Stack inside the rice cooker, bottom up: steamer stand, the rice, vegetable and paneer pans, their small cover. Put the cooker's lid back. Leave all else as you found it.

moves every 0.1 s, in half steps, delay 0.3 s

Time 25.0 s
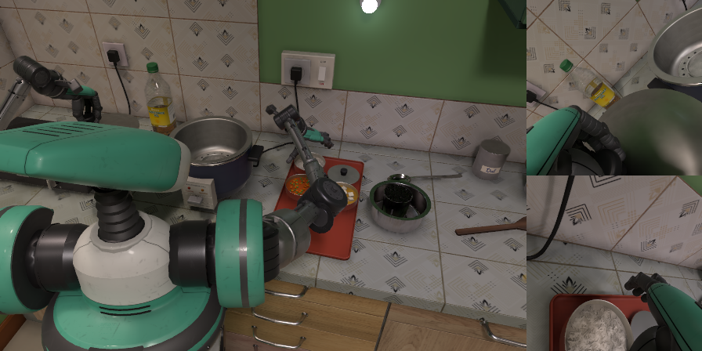C539 R535706526500600500579500561096t515469610i521627609m504628610r487627608l471621588e532667427 L378644491497600502460501408015t514472624i521443624m504441625r488444622l473443610e326648417

R499520498t500495497i500501499m500501500
hold
hold
Rt500501501i500499501m500497502r500497503l501497503
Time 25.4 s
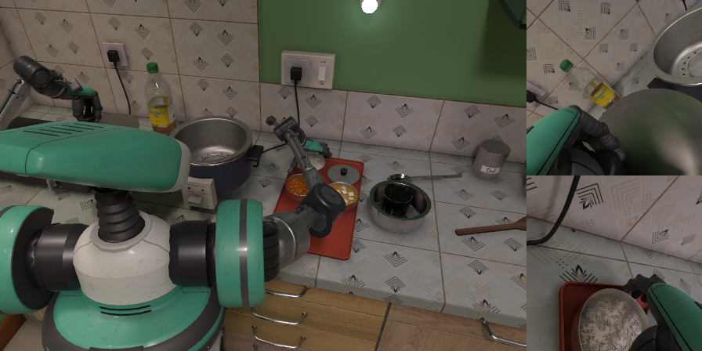C539 R534714526500600500579500561096t515471612i521624611m504627611r487627608l471621589e531670427 L378644491497600502460501408015t514472624i521443624m504441625r488444622l473443610e326648417

R500500500t500507506i500493506m500492507r500491507l501492508
Rt500511508i500490508m500488509r500487509l501488510
R500500500500498500500t500510506i500493505m500488508r500486509l500488509
R499500498t500506503i500502497m500501498r500487507l500490507 Lt498487497i499500500
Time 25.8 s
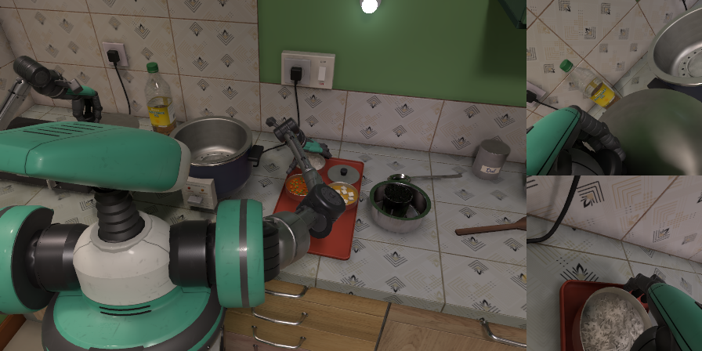C539 R535714526500600500579500561096t515470613i521623612m504623614r487623612l472616593e531670427 L378644491497600503460501408015t514472624i521443624m504441625r488444622l473443610e326648417

Rt500504502m500503497r500487504l500491505
Rt500504502r500500499l500491504
Rt500506504i500502499l500497502
Rt500507504i500502499l500499500
